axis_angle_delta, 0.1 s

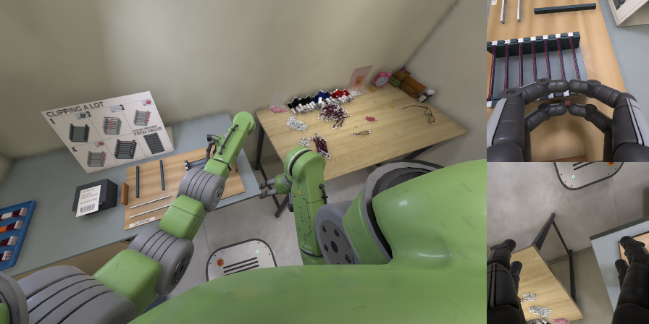R 284 -221 121, 10 -2 -99, 29 96 1, 126, tips 18 -79 144, 18 79 144, -18 79 144, -18 -78 144. L 546 24 70, 4 65 -76, 100 -7 -1, 0, tips 18 7 130, 18 -7 130, -18 -8 131, -18 9 131. Base. Camera 100 -21 710, 51 -13 -85, -25 -97 0

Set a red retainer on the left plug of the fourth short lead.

right position: 0.0 0.1 0.0; rotation: -0.43 0.90 -0.01 0.1; thumb: 0.0 0.0 0.0; index: 0.0 0.0 0.0; middle: 0.0 0.1 0.0; ring: 0.0 0.0 -0.1
left position: 0.1 0.4 -1.1; rotation: -0.84 -0.48 -0.27 0.9; thumb: 0.0 -0.1 -0.1; index: 0.0 0.2 -0.1; middle: 0.0 0.4 -0.2; ring: 0.0 -0.4 -0.2
base: 0.0 0.0 0.0
